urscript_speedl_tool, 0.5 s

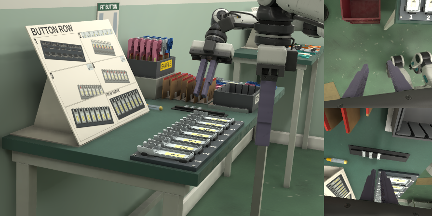R 137 312 1604, -22 81 -53, 92 0 -39, 13. L 201 257 953, 0 100 0, 18 0 98, 51. Base. Camera 379, 1 22 97, 100 -6 0

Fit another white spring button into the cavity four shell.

speedl(in_tool([0.048, -0.003, 0.020, 0.02, 0.00, 0.01]), a=5) # right
rq_move(229) # right
speedl(in_tool([0.000, 0.000, 0.000, 0.00, 0.00, 0.00]), a=5) # left
rq_move(152) # left
set_base([0.000, 0.000, 0.000])
